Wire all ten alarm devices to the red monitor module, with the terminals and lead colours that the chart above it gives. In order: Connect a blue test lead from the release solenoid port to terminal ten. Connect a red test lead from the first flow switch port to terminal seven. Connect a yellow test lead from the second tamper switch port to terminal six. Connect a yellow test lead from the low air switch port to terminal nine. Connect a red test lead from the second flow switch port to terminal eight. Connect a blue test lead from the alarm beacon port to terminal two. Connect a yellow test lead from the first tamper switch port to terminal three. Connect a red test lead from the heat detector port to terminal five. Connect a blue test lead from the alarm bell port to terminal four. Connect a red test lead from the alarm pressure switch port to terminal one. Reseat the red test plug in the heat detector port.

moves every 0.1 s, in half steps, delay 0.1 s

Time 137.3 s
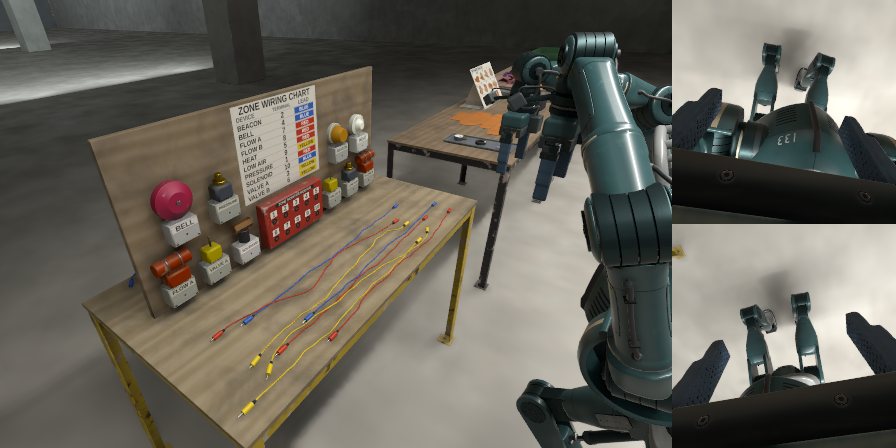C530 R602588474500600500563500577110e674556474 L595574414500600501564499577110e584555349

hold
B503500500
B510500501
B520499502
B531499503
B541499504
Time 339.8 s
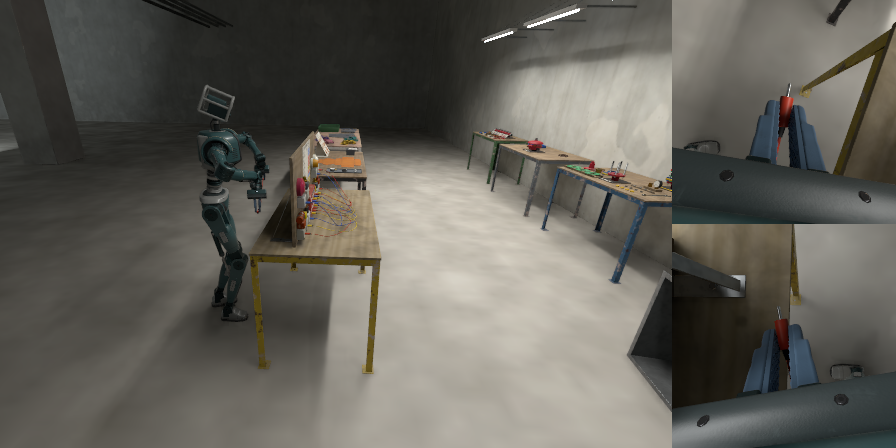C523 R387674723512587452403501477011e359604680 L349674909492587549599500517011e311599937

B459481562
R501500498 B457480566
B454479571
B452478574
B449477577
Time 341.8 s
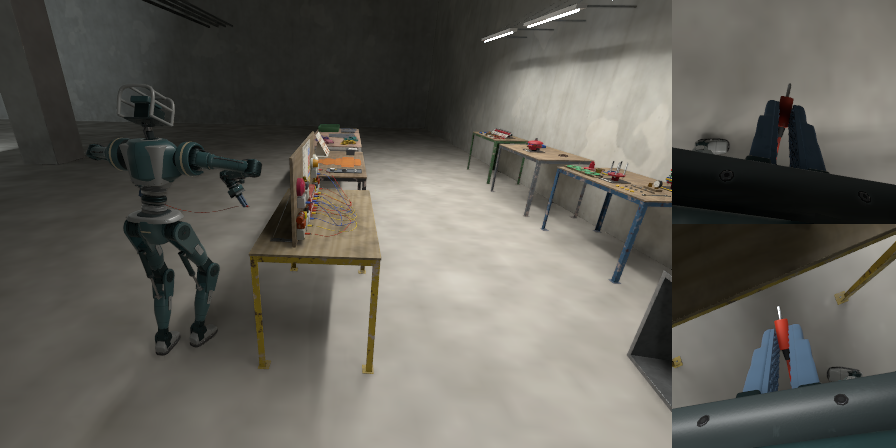C523 R360673746549587494486501401011e390604704 L174674779452587511521499598011e133599754

B447475581
B448476579
B449476578
B452477574
B455479570
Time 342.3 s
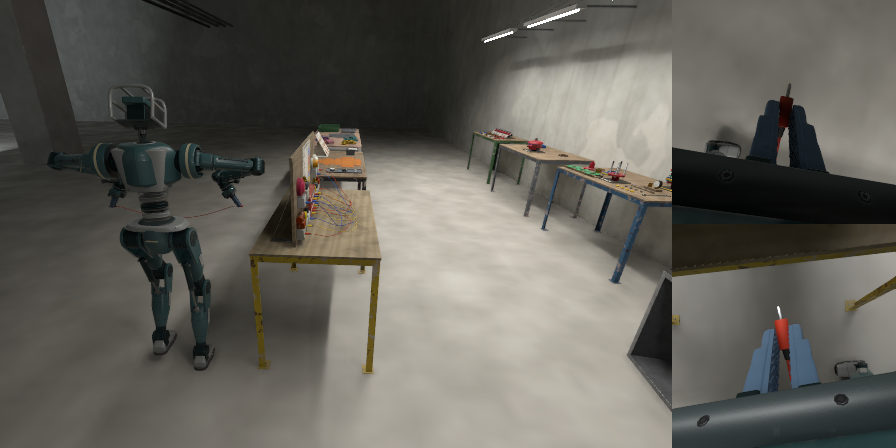C523 R352673746549587508514501401011e392604714 L163674725451587497492499600011e131599689

B456480567
B459482562
B461483559
B464484555
B467485550
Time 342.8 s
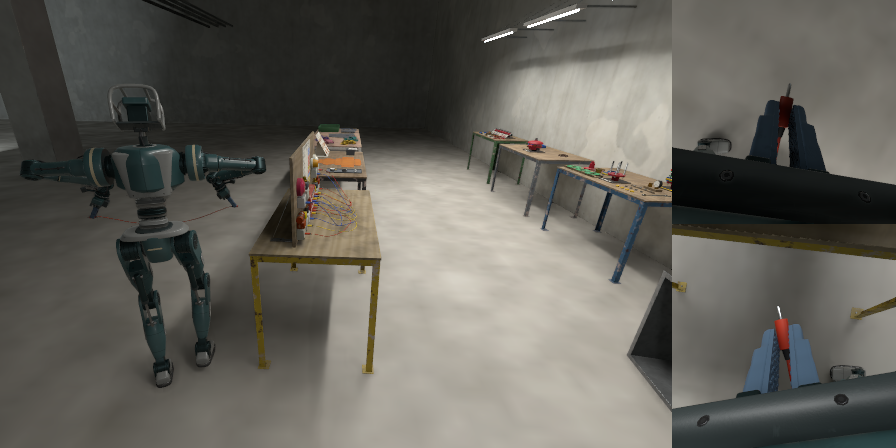C523 R345673744546587518536501407011e391604722 L166674682452587486470500596011e143599640

B470487545
B473489540
B476490536
B480491531
B484493525
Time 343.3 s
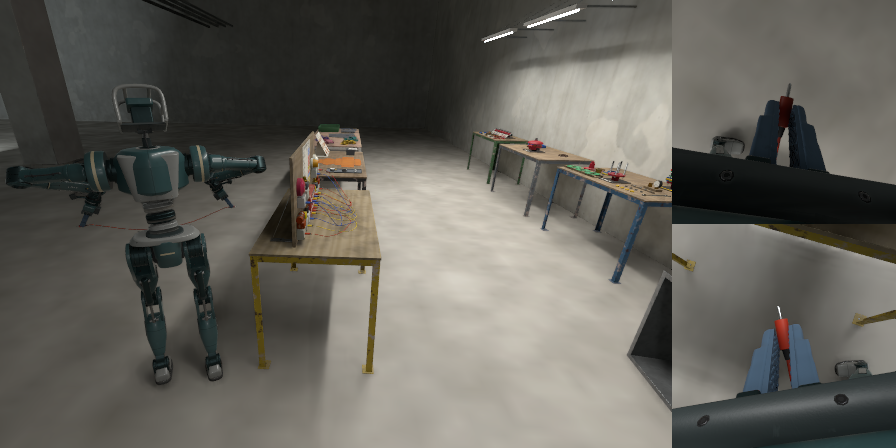C523 R341673742543587525549501413011e390604727 L172674655455587479457499590011e156599610

B487495519
B491497514
B494498508
B497499504
B496500503
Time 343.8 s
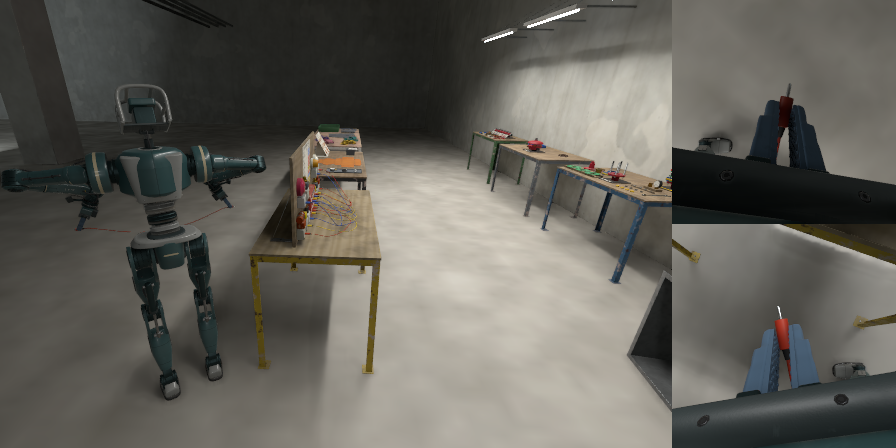C523 R340674741541587527553501415011e390604728 L175674647456587477453500588011e161599601

B492501507
B485502513
B478502519
B472503524
B466503529
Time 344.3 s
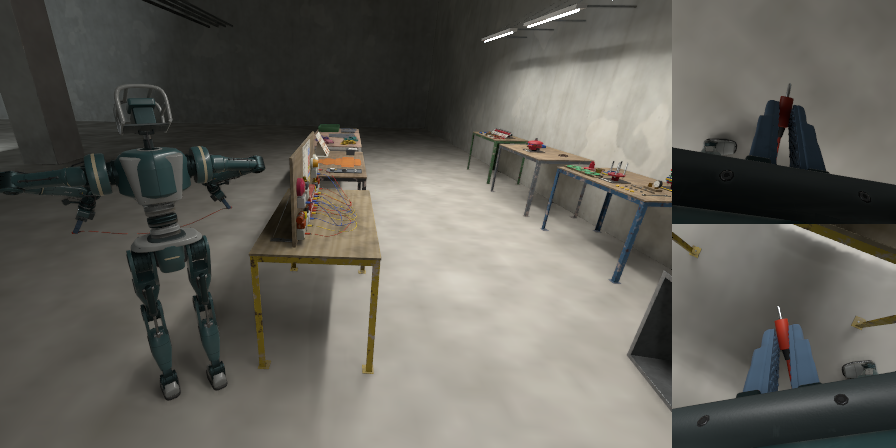C523 R338674736540587529557501418011e388604725 L178674633457587475448500586011e166599587

B460503533
B455503538
B450504542
B446504546
B441505550
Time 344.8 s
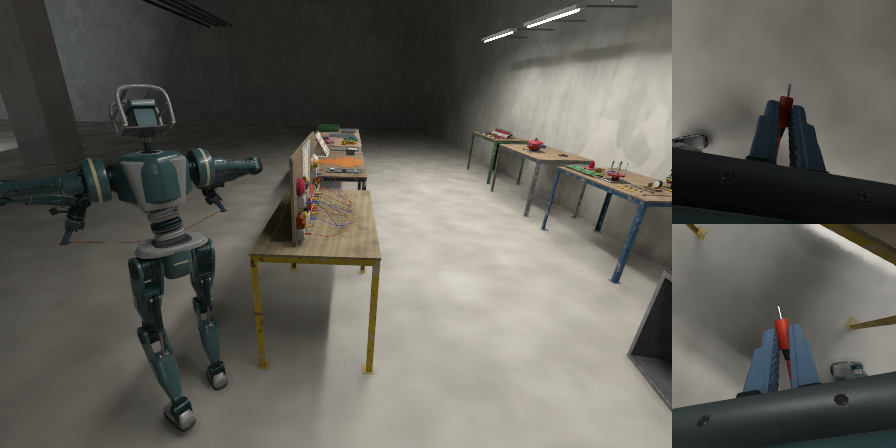C523 R334674720536587534568501427011e386604717 L191674596461587469437500578011e185599548

B437505553
B434505556
B431504558
B428504561
B426504563
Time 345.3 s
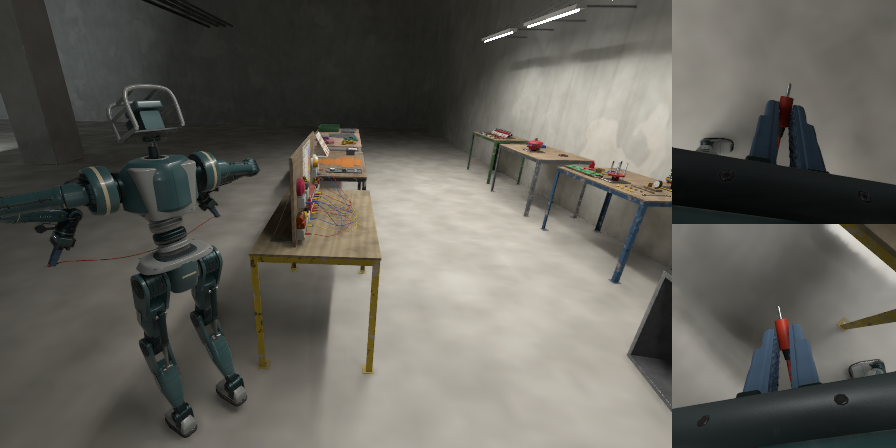C523 R333674696528587541582501442011e384604704 L218674545469587462422500563011e222599498

B426504564
B424504565
B423505565
B423505565
B424504564
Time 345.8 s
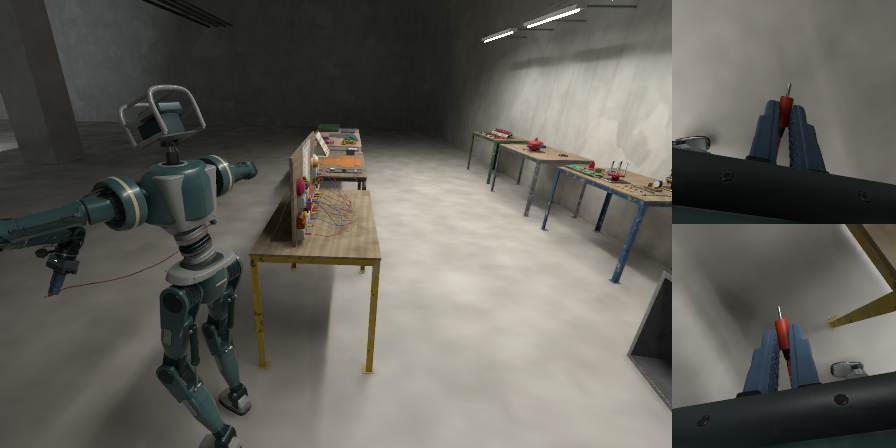C523 R337673670518587546593501463011e385604689 L261674496478587456410500543011e276599451

B425504563
B427504562
B429505561
B432505558
B435505555
